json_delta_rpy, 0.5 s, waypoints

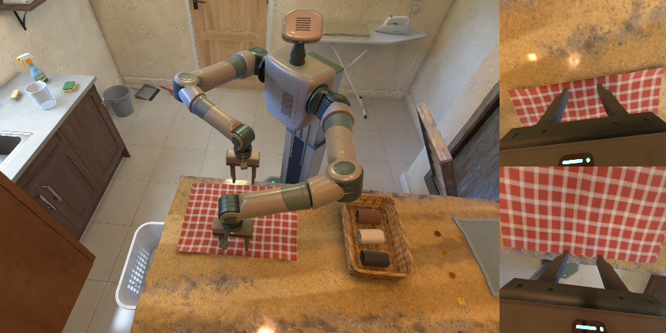R 477 153 58, 1 0 -100, 71 -70 1, 70. L 682 363 54, -1 0 -100, 71 -70 -1, 70. Camera 903 728 1013, -40 -50 -77, -77 63 -1

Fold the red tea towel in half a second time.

{"right": {"position": {"x": -3.6, "y": 1.3, "z": -0.2}, "rotation": {"roll": -0.3, "pitch": 0.9, "yaw": -0.5}}, "left": {"position": {"x": 0.4, "y": 0.1, "z": -0.3}, "rotation": {"roll": -0.1, "pitch": -0.2, "yaw": -0.2}}}
